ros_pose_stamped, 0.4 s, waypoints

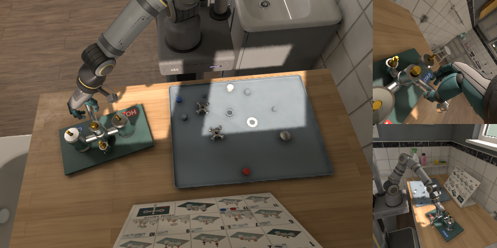R 384 -315 955, -5 -2 -100, 34 -94 0, 28, tips 13 18 105, 20 61 106, 5 56 104. Base. Camera 747 -16 1600, -42 0 -91, 7 100 -3
pose: {position: {x: 0.3839, y: -0.3152, z: 0.9549}, orientation: {x: 0.985, y: 0.172, z: -0.028, w: 0.003}}
gripper: {position: 0.0278}
thumb: {thumb_x: 0.0128, thumb_y: 0.0183, thumb_z: 0.1048}
index: {index_x: 0.0202, index_y: 0.0609, index_z: 0.1056}
middle: {middle_x: 0.0050, middle_y: 0.0565, middle_z: 0.1039}
base: {forward: 0.0000, left: 0.0000, turn_left: 0.000}

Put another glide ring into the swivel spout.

gripper: {position: 0.0608}
thumb: {thumb_x: 0.0127, thumb_y: -0.0104, thumb_z: 0.1032}
index: {index_x: 0.0133, index_y: 0.0890, index_z: 0.1039}
middle: {middle_x: 0.0053, middle_y: 0.0360, middle_z: 0.0654}
base: {forward: 0.0001, left: 0.0000, turn_left: 0.000}
